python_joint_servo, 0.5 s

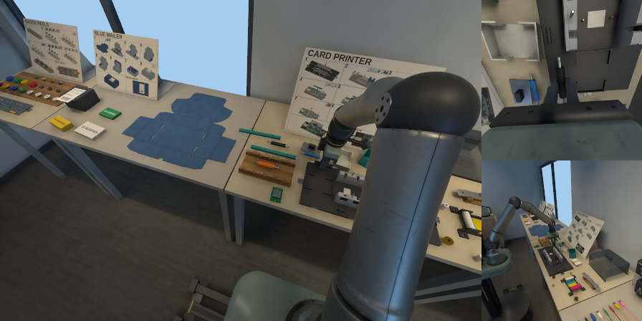R joints -7 35 -3 99 3 46 92, 572 42 58, 0 0 -100, -100 0 0, 15. Torso joints 445. Base. Head 20 51. Camera 4 176 671, 60 21 -77, 34 -94 0
arm.servo_j([-0.122, 0.609, -0.060, 1.734, 0.051, 0.796, 1.607])
arm.gripper.move(0.015)
torso.move(0.445)
base.move(0.000, 0.000, 0.000)
head.move(0.344, 0.882)

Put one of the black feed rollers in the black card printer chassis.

arm.servo_j([-0.132, 0.644, -0.067, 1.740, 0.046, 0.761, 1.615])
arm.gripper.move(0.000)
